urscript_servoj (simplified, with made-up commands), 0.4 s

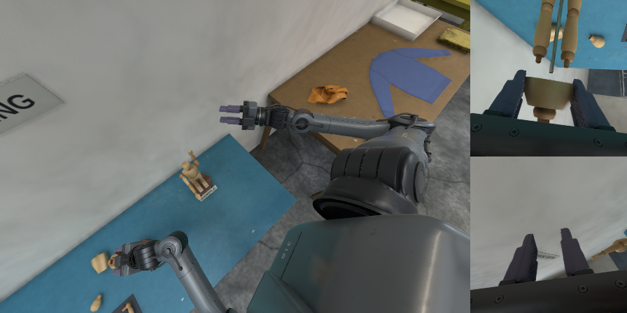R joints -50 55 25 127 1 14 -14, 446 -352 423, 88 47 -2, -20 33 -92, 34. L joints -2 -8 -19 99 71 -31 -15, 496 280 200, 58 58 -58, -70 71 0, 60. Torso joints 460. Base. Camera 193 -50 911, 22 -34 -91, -83 -55 0
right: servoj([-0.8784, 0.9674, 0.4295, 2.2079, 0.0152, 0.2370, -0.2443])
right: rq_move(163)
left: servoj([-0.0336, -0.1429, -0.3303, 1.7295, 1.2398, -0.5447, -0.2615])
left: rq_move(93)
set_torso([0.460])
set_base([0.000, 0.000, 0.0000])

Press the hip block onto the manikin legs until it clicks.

left: servoj([-0.0409, -0.1353, -0.3297, 1.7300, 1.2242, -0.5482, -0.2516])
left: rq_move(118)
set_base([0.000, 0.000, -0.0002])
